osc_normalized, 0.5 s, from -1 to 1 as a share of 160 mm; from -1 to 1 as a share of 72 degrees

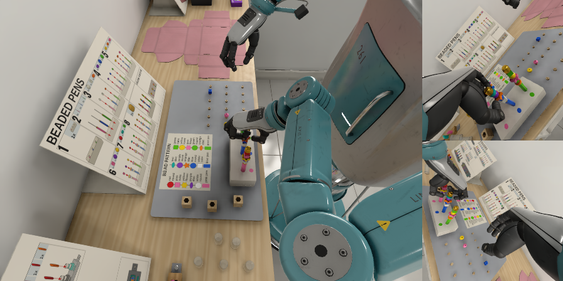R 379 -144 233, 0 0 -100, 87 50 0, 27, tips 15 26 124, 23 68 126, 6 68 125. L 364 48 135, 0 0 -100, -98 22 0, 17, tips 17 -24 106, 17 -69 107, 6 -44 74. Base. Camera 438 398 660, 2 -55 -84, -100 -3 -1

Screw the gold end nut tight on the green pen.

[-0.001, -0.001, -0.003, 0.000, 0.000, 0.000, 0.42, 0.000, 0.000, 0.000, 0.000, 0.000, 0.000, 0.000, 0.000, 0.000, -0.001, 0.002, -0.069, 0.000, 0.000, 0.000, 0.67, 0.000, -0.013, 0.000, 0.000, 0.013, 0.000, 0.000, 0.000, 0.000, 0.000, 0.000, 0.000]
